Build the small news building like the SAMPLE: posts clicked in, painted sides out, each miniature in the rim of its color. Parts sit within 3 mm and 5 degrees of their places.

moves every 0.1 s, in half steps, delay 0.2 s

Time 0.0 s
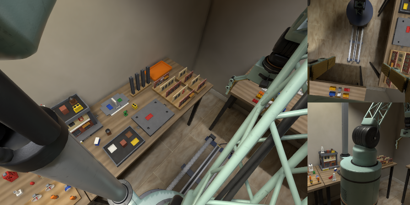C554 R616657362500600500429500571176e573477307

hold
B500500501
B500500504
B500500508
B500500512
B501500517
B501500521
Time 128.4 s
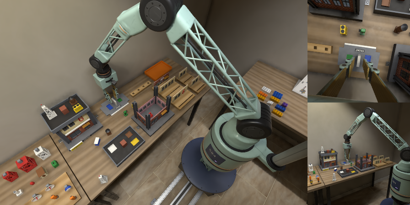C554 R425721419500600500428500430036e503557387

R500512500
hold
hold
R500498500500500500464
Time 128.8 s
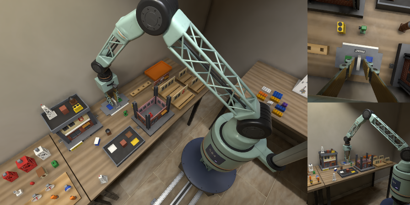C554 R425727419500600500428500430036e502559387

R500500500
hold
hold
hold
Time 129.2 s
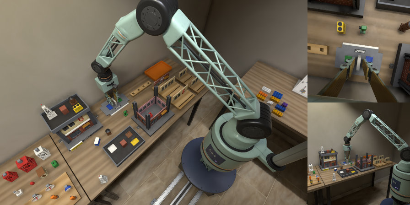C554 R425727419500600500428500430020e502559387

hold
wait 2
R500488500
R500470500
R504440498
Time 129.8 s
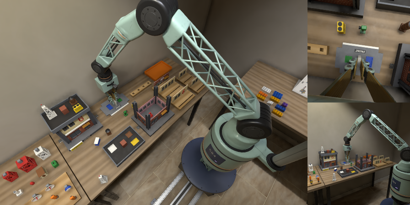C554 R425727419500600500428500430011e502559387

R506414496
R516392492
R526386491
R542386485
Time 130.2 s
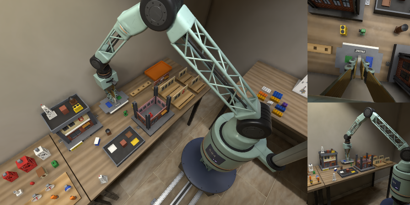C554 R426713419499600500428500430011e510549384

R554390481
R569400475
R581410472
R593424466
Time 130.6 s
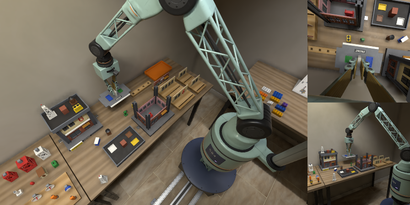C554 R435690415498600501429499430011e526533378

R601434462
R607448460
R611456460
R613462460
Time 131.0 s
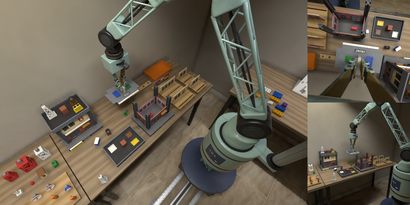C554 R454675408497600501429499430011e546518370

R613464458
R611472458
R607484460
R595500468
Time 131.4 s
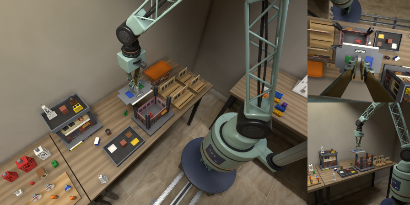C554 R477667400497600501428499430011e566508361

R577516474
R550534483
R528542491
R512536496
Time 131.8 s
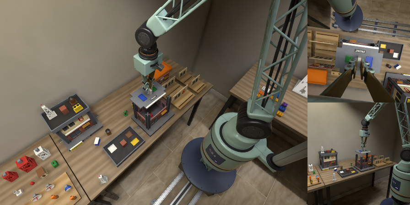C554 R495668393498600500428499430011e576504358

R504522498
R500510500
hold
hold
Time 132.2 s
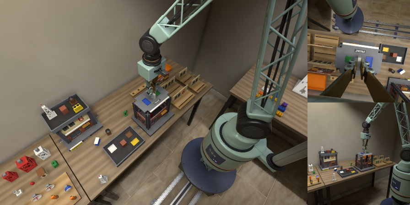C554 R497674392500600500428500430011e572506359

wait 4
R500502500
R500506500
R500510500
R500510500
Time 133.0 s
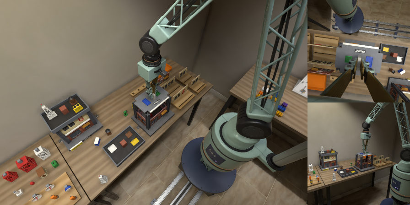C554 R497675392500600500428500430011e572506359

R500510500
R500510500
R500510500
R500508500
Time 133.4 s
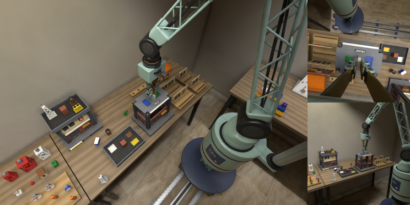C554 R497677392500600500428500430011e570506360

R500506500
hold
hold
hold
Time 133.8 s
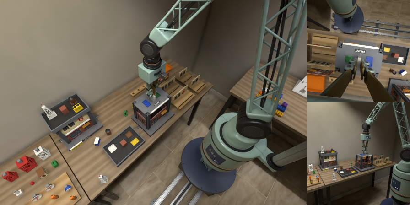C554 R497679392500600500429500430011e569507361

R500512500
R500526500
R500548500
R500560498
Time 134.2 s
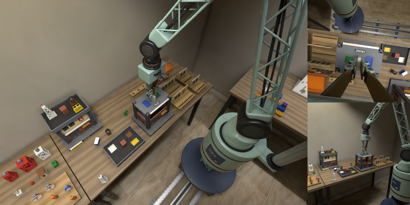C554 R497680392500600500429500430011e567507361

R500566500
R500556500
R500544500
R500534498
